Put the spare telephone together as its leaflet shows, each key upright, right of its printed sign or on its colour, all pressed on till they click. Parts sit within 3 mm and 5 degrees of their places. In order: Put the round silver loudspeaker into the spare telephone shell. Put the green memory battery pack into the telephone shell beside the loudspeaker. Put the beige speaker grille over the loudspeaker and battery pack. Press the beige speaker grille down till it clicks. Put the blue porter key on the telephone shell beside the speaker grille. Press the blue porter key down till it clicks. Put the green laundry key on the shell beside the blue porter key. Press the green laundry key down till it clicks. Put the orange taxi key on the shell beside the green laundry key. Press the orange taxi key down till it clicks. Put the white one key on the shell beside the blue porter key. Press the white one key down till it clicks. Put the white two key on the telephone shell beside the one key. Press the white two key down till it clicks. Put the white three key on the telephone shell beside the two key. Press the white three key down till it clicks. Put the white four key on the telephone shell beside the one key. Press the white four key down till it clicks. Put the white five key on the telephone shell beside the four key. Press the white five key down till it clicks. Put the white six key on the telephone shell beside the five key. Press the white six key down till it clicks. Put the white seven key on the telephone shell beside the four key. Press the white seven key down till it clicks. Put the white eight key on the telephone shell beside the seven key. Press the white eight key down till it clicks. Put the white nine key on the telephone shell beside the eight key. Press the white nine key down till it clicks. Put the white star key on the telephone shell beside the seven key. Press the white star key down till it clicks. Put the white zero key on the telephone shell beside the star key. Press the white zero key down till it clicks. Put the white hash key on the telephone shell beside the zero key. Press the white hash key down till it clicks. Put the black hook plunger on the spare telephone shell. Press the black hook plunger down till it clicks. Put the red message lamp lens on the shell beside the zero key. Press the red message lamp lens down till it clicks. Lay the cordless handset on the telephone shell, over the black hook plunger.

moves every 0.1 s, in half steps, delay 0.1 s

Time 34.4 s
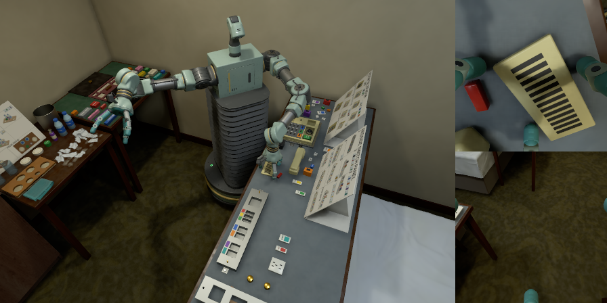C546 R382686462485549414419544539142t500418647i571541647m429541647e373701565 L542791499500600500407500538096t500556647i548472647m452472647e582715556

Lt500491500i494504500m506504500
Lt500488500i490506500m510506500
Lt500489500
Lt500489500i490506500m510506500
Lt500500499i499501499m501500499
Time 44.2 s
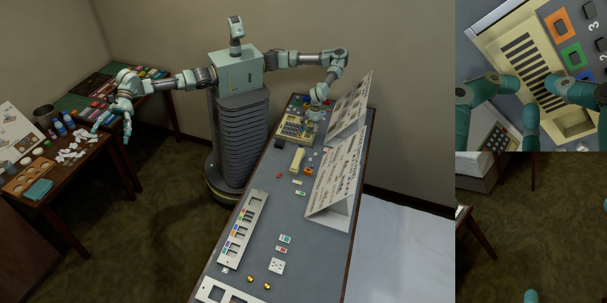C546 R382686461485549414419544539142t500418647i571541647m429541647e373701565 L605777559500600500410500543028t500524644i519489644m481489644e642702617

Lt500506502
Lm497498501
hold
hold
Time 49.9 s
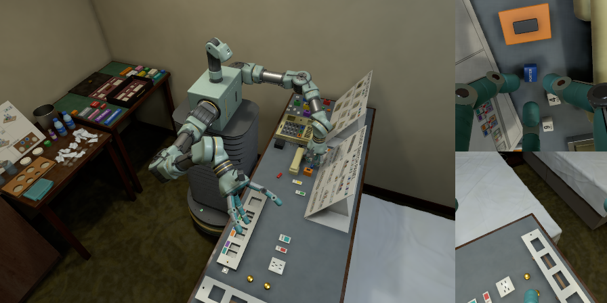C546 R510686364550549429415544470142t500418647i571541647m429541647e431701430 L597784504500600500401500516026t500522647i519490646m482489647e584709572

L502516507500498500500
L504534508
L504540508500496500500
L502534507
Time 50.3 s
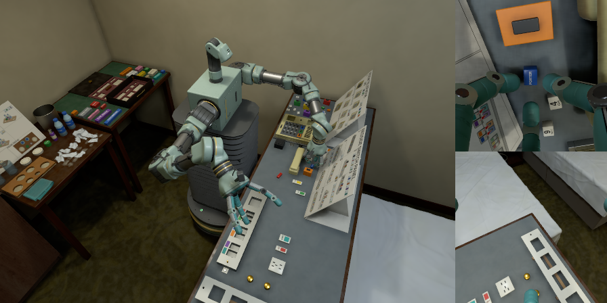C546 R510686364550549429415544470142t500418647i571541647m429541647e431701430 L598788505500600500401500515026t500522647i519490646m482489647e585711572

L499522504
L498514503
hold
hold
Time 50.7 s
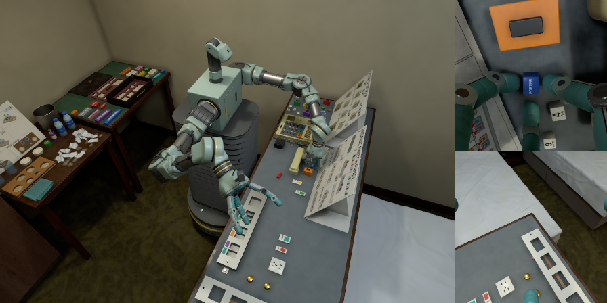C546 R510686364550549429415544470142t500418647i571541647m429541647e431701430 L598791505500600500401500514026t500521647i519490646m482489647e585713572

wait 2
Lt500495500i496502500m504503500
hold
L500500503t500494500i496502500m504503500
Lt500494500i496502500m505502500
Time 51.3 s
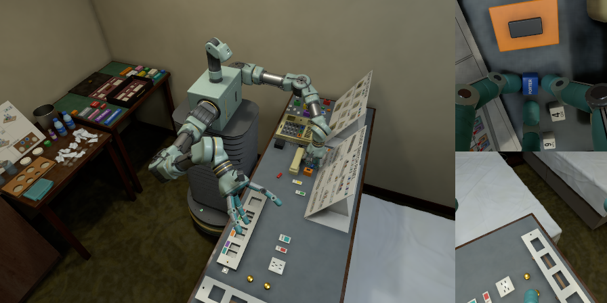C546 R510686364550549429415544470142t500418647i571541647m429541647e431701430 L598791505500600500401500514020t500518647i516491647m484491647e585713572

Lt500494500i496502500m505502500
Lt500498499i500501500m505502500
Lt500497498i499502499m501501499
Lt500494497i494504497m504503497
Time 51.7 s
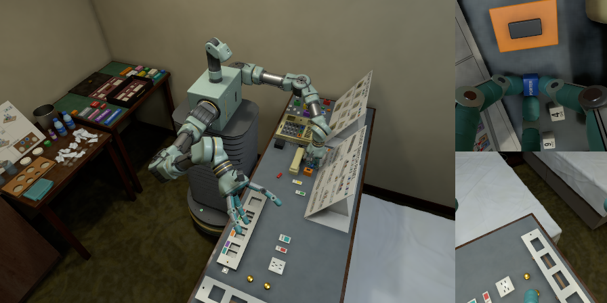C546 R510686364550549429415544470142t500418647i571541647m429541647e431701430 L598791505500600500401500514014t500516648i514491647m490494647e585713572

Lt500490496i490506495m507505495
Lt500490496i489506495m508504496
L499492504i490507495m506503497
L499482504i491508495
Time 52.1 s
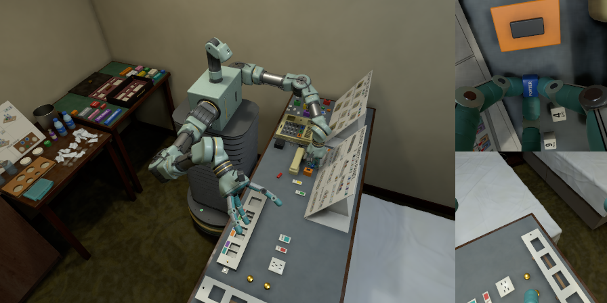C546 R510686364550549429415544470142t500418647i571541647m429541647e431701430 L598791504500600500401500514009t500514647i512491646m492495645e585713572

L499458504t500493498i492507496m504502498
L498428503t500495498i494507496m503501499
L481410508
L450406520500502500500t500494497
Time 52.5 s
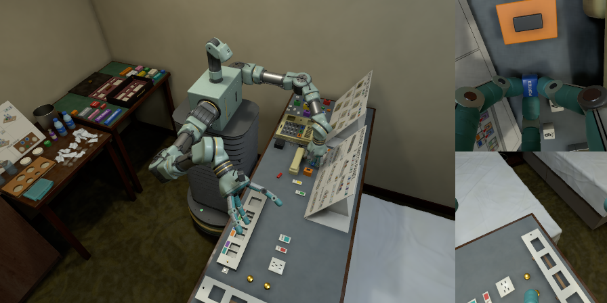C546 R510686364550549429415544470142t500418647i571541647m429541647e431701430 L598784505500600500401500514010t500514647i512491647m492495645e585707573

L414424531500504500500
L389450541
L374476548500504500500
L367496550t500493497i493508495m505503497
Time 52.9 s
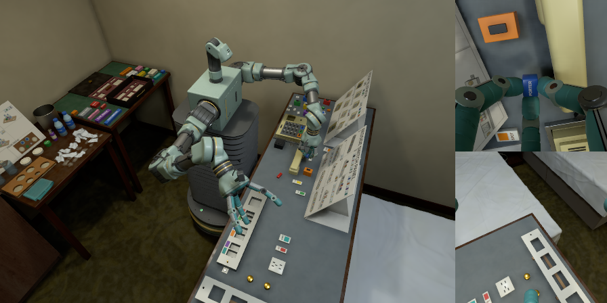C546 R510686364550549429415544470142t500418647i571541647m429541647e431701430 L585773509501600500401501516010t500514647i513491647m492495645e586698579

L374518548500504503500i492509495e507514510
L389544541i493508495
L419566531t500494497i494507496m503501498
L453580519
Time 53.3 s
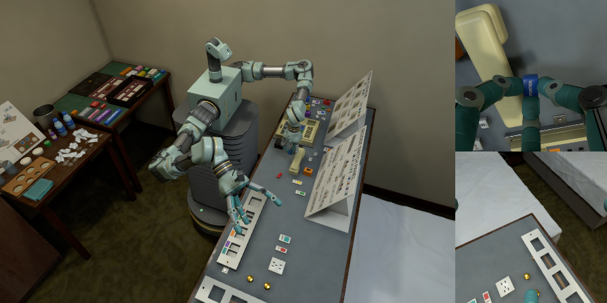C546 R510686364550549429415544470142t500418647i571541647m429541647e431701430 L567775516500600500402500517010t500515647i513492646m492495645e587699581

L480576510500502500500
L492558504
L498538503
L499522502
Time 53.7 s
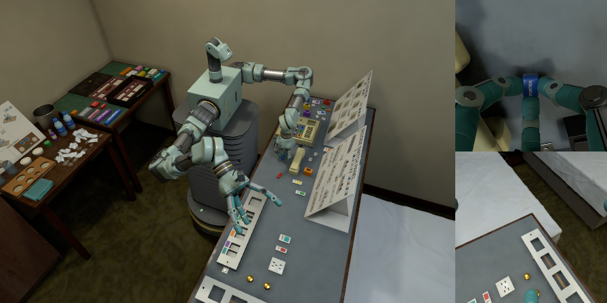C546 R510686364550549429415544470142t500418647i571541647m429541647e431701430 L561789518500600500402500518010t500515647i513492646m492495644e588709579

L498512503
hold
L500500503
hold
